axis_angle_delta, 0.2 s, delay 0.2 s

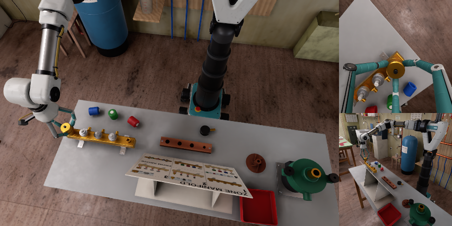R 563 -615 114, 0 0 -100, -95 -32 0, 37, tips 0 -26 199, 22 12 199, -21 13 199. Base. Camera 825 -108 947, -44 -9 -89, -18 98 -2

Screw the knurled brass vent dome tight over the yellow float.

position: 0.0 0.0 0.0; rotation: 0.00 0.00 1.00 37.9; gripper: 4.5; thumb: 0.0 -0.5 0.0; index: 0.5 0.3 0.0; middle: -0.5 0.3 0.0
base: 0.0 0.0 0.0
